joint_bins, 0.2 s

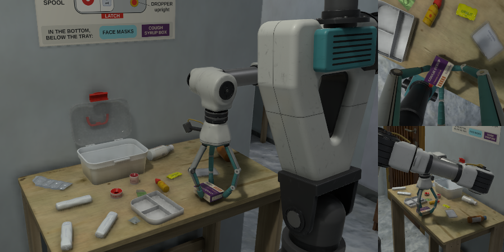R joints 76 29 -90 121 -111 91 2, 343 -10 25, -1 0 -100, -1 -100 0, 58, tips 0 -36 199, 30 18 199, -30 19 199. Torso joints 251. Base. Camera -397 578 558, 78 -53 -35, -55 -83 3

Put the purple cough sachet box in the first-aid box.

134 121 138 118 139 136 144 61 128 128 128 128 128 128 127 128 129 128 128 128 128
